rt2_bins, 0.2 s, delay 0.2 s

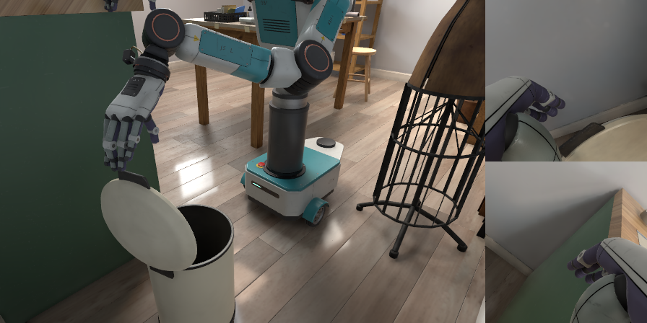R 541 -141 885, 0 0 -100, 100 0 0, 93, tips 15 -10 122, 21 103 119, 4 105 123, -13 105 119, -28 101 98. L 754 189 656, 0 0 -100, -95 -32 0, 93, tips 15 10 122, 21 -103 119, 4 -105 123, -13 -106 119, -28 -102 98. Camera 967 693 916, -62 -61 -49, -71 71 0

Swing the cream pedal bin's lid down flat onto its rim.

0 128 128 128 128 128 128 0 128 128 128 128 128 128 128 128 128 128 128 128 128 128 128 123 125 106 128 128 128 0 128 128 128 128 128 128 128 128 128 128 128 128 128 128 128
